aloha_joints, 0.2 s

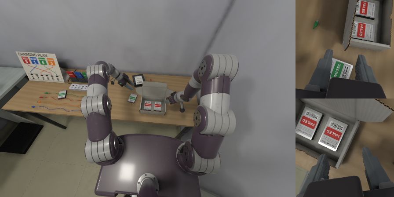R joints 1 35 10 124 -56 -20 23, 456 -129 184, 37 28 -89, 56 -83 -3, 57. L joints 16 59 13 60 -140 -67 52, 561 190 194, -2 -62 -78, -100 1 2, 40. Torso joints 802. Base. Camera 14 7 865, 55 5 -84, 9 -100 0
[0.271, 1.026, 0.222, 1.052, -2.440, -1.177, 0.904, 0.43, 0.013, 0.610, 0.178, 2.168, -0.975, -0.354, 0.401, 0.61, 0.802, 0.000, 0.000, 0.000]

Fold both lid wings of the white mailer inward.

[0.271, 1.025, 0.223, 1.053, -2.440, -1.176, 0.904, 0.43, 0.253, 0.735, 0.041, 2.080, -1.511, -0.606, 0.589, 0.49, 0.802, 0.000, 0.000, 0.000]
